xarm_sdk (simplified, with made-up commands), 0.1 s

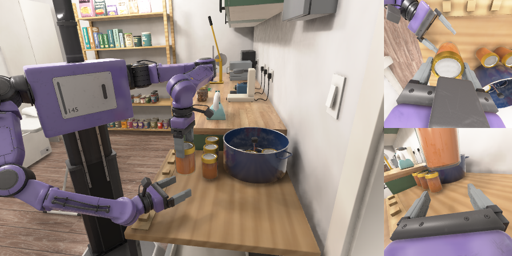R 434 181 89, 3 100 0, 100 -3 0, 92. L 440 211 236, 0 0 -100, -52 85 0, 72. Base. Camera 1022 -178 586, -75 55 -36, 60 80 -5
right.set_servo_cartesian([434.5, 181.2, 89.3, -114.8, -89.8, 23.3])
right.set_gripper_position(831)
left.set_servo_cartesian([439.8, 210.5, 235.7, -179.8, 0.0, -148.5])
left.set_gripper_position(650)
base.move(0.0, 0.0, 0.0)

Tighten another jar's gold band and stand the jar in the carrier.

right.set_servo_cartesian([434.5, 181.6, 88.9, -126.8, -89.7, 35.3])
left.set_servo_cartesian([445.0, 274.2, 251.4, -180.0, 0.0, -119.7])
left.set_gripper_position(563)
